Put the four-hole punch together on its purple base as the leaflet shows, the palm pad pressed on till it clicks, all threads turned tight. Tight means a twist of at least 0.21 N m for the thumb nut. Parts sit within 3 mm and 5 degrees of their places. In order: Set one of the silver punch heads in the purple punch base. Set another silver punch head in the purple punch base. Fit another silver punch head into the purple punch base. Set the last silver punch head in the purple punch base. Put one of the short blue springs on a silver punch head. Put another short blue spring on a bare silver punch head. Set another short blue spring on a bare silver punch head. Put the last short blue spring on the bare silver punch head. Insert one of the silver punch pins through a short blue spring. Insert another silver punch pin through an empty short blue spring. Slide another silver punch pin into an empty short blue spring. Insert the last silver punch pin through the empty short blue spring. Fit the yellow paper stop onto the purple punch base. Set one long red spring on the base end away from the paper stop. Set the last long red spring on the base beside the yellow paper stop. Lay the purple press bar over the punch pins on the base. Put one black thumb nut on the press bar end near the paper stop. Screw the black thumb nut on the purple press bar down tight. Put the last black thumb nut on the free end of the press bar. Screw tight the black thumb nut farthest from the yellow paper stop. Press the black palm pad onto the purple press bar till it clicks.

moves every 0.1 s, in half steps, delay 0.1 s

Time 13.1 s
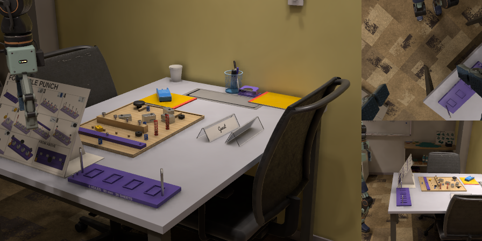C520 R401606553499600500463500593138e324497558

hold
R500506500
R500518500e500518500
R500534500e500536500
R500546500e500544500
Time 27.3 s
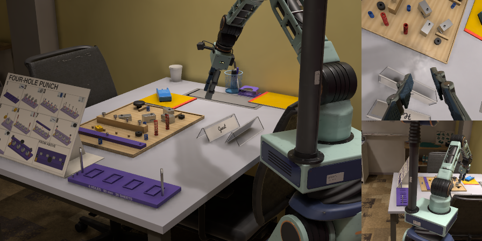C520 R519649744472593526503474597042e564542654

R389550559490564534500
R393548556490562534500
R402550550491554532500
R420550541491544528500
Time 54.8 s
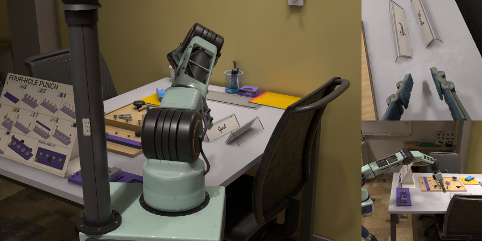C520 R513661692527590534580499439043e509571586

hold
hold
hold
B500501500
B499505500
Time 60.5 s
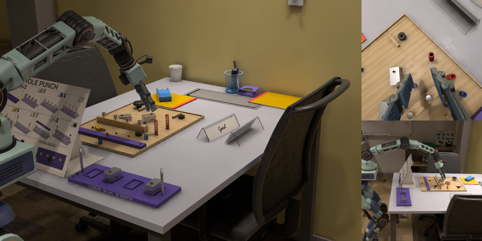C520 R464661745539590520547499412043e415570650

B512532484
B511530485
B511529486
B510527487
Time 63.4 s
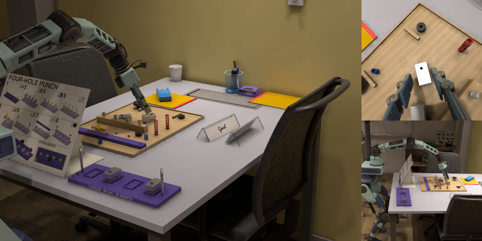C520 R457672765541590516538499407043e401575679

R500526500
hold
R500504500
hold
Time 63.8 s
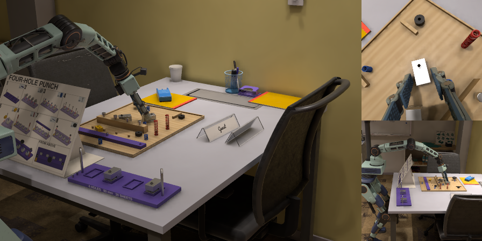C520 R457678765540590516538499407043e401578680

hold
R500498500500500500477
hold
R500500500
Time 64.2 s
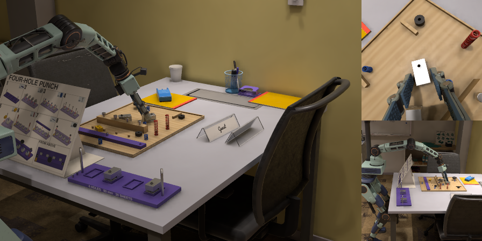C520 R457678765541590516538499407036e401578680

hold
hold
hold
R500488500
R499466497
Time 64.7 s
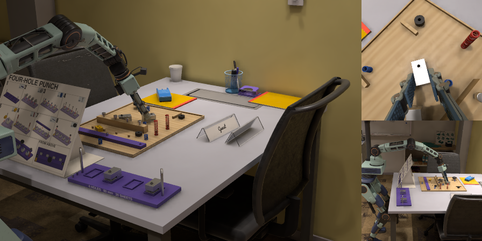C520 R457678765541590515538499407029e401578680

R497434486502508504500
R492410466503520509500
R485404440506534513500
R478418414507548519500
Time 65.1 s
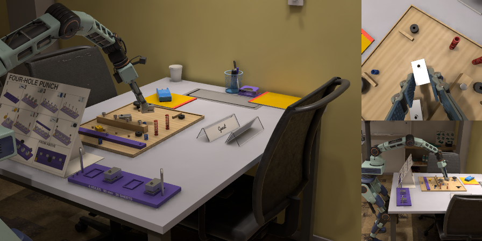C520 R456663760538592514528503404029e401568676

R473436396506560523500e505420434
R470446386505566525500
R470450382503568524500
R469450381500570522500
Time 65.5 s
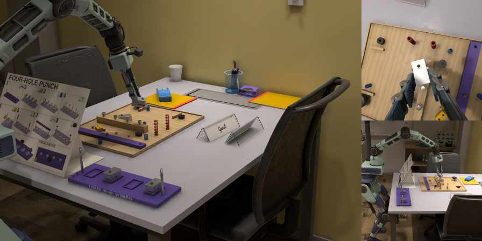C520 R449650737527596504483509402029e401549661

R469452384497570519500
R471452385495570516500
R469452384493570514500
R469450381491572513500
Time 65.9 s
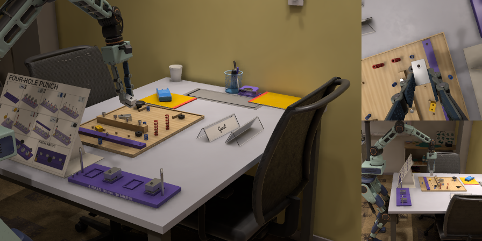C520 R443639712514599493435503424029e397535648

R470450382488572511500
R469450381484572509500
R469452381483572508500
R470452382479570506500
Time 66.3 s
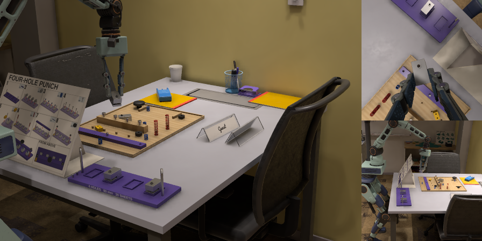C520 R436629687500598481406493468029e388525638

R472452383479568503500
R469452384476568501500
R469460381474568500500
R469476381471570497500
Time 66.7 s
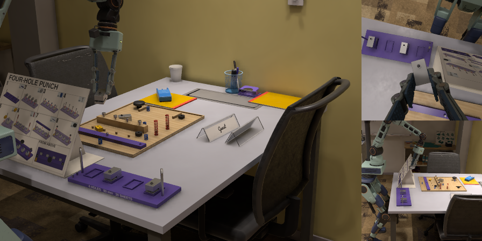C520 R429619662486594470402492519029e379518631

R474518401473556497500
R485574440482534498500e530514498
R494612470490516501500e554528509
R498626489496506499500e564536519
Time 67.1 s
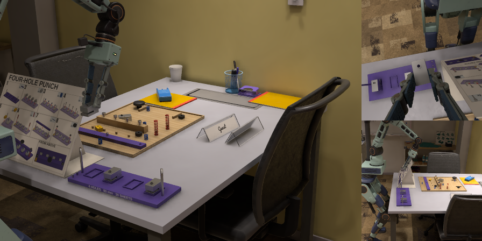C520 R425628644476590463415499552029e379517628

R498622499
R499622502501500498500
R499618502
R500610500
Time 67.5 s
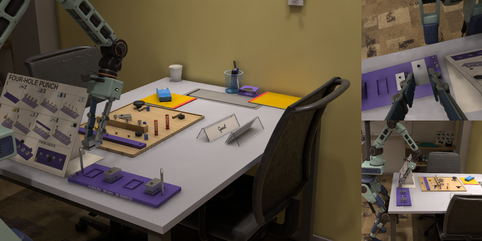C520 R425656643476589462416500554029e393527633

R499584502
R500554500
R500528500
hold
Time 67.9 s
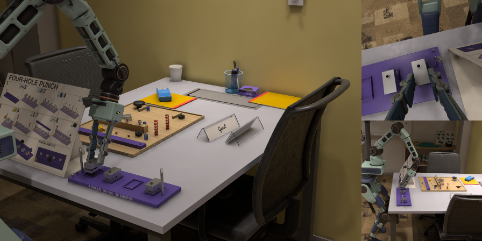C520 R424672643476589462416500554029e403537638

hold
R500498500
hold
R501500503503500499500
R499502504508500496500
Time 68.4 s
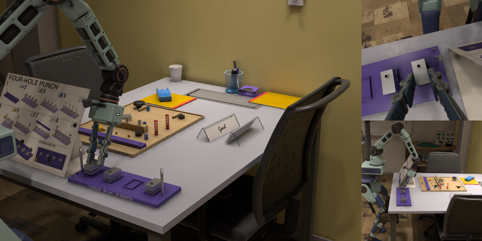C520 R425673643476589462416500554029e404537639

R498504503508502496500
R497506501505502496500
R498506499
R498502496
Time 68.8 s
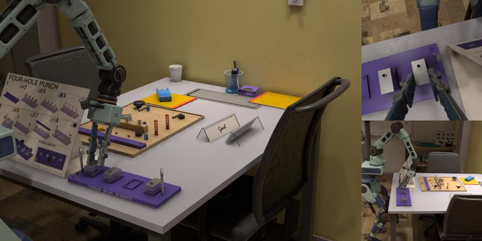C520 R424674644479592467416500554029e403536637

R499500497499500502500
R500502500495500504500
R501504503492500504500
R501506503492500504500
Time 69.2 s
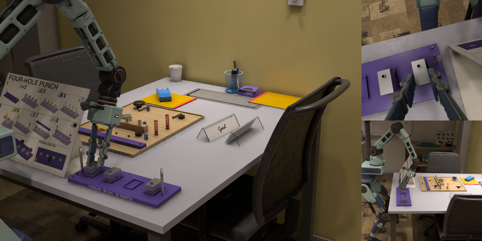C520 R424675643478591466416500554029e404537638

hold
hold
R500500500500500500500
hold
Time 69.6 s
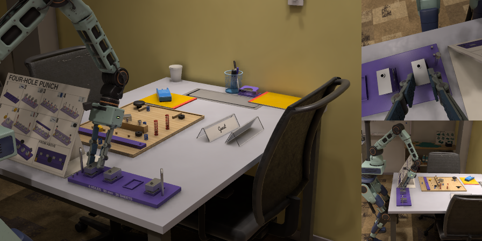C520 R424675644476590463416500554029e405539639

hold
R500502500500500500513
hold
hold
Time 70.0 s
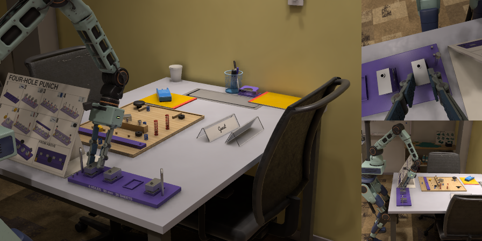C520 R424675644476590463416500554030e405539640

hold
hold
hold
R500486500
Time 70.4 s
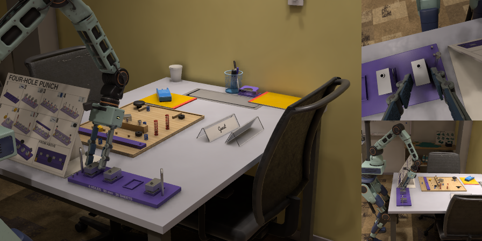C520 R424676644476590463416500554043e405539640

R500462500
R500430500
R500402500
R501382498
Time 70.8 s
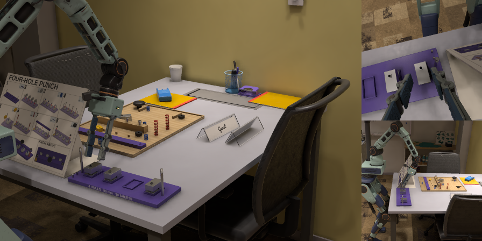C520 R424665644476590463416500554043e401534637

R499372497
R499370497
R500370500
R501368503
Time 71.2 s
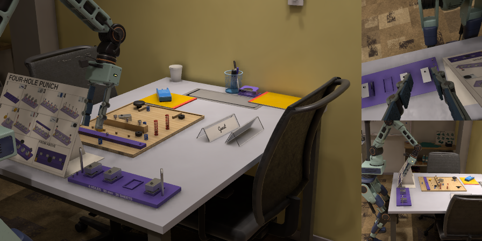C520 R425637644476590463416500554043e386522631

R501370503
R504388527499504497500
R508424568502510489500
R511474603504516486500e516510520
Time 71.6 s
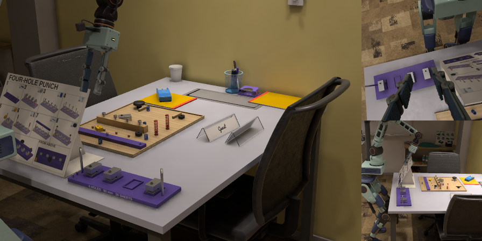C520 R425612648478591465417502556043e374515627

R513520619505520484500
R514548620508520484500
R514558624509520482500
R514560624511520483500
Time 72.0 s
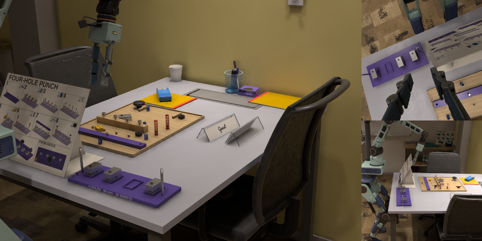C520 R428616673485595471426509567043e379519634

R514560624511520483500
R513558621512520482500
R513560621512520482500
R513560621514520483500
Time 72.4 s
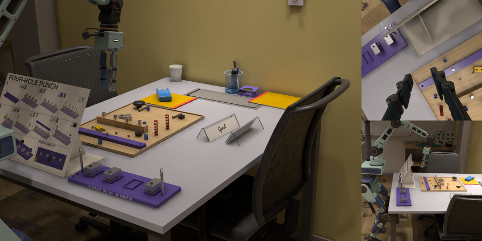C520 R431628699493598479438512578043e386527647

R514560624515520484500
R513558621514520486500
R514560620514522486500
R514562624515522484500
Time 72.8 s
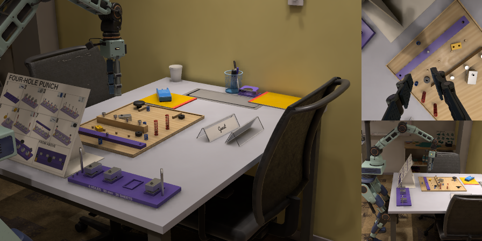C520 R434640725501599488452511587043e389538661

R513560621515520484500
R513560621516520487500
R513562621516520487500
R512568609515518488500
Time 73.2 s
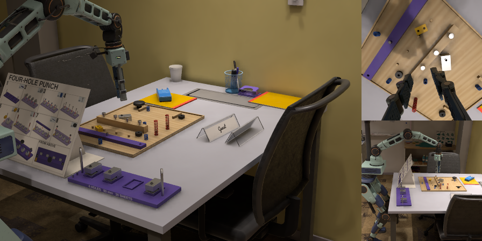C520 R437653751510599497467506594043e389555677

R509576585512514489500
R507572555510510492500
R504558527
R502534508
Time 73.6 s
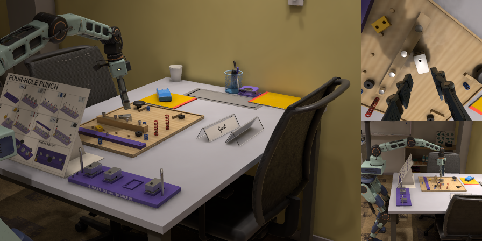C520 R438667766516599502477502597043e388575689

R500514500
hold
R500502500
hold
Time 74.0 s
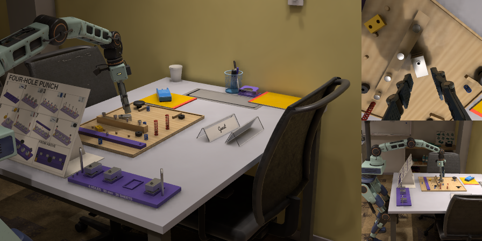C520 R438670767517599503477501597043e388577689

hold
R500514500
R501528498
R501538498
R502534501
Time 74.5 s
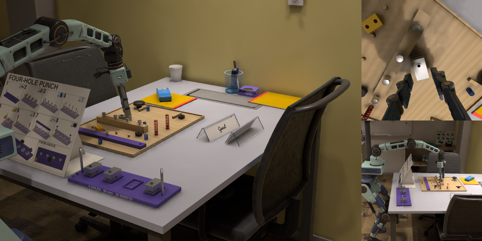C520 R438674766516599503476501597043e388579690

R500526500
R500518500
R500508500
hold
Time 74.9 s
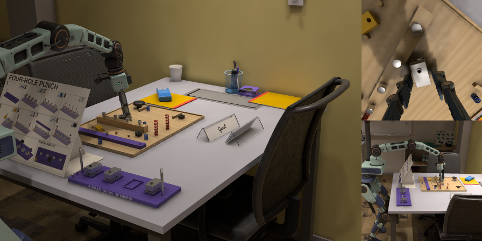C520 R438679766517599503477501597043e388582690

hold
hold
R500500500500500500477
hold
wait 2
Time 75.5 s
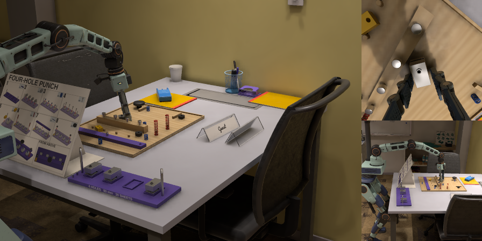C520 R438679766517599503476501597036e388582690

hold
hold
R500488500
R500466500
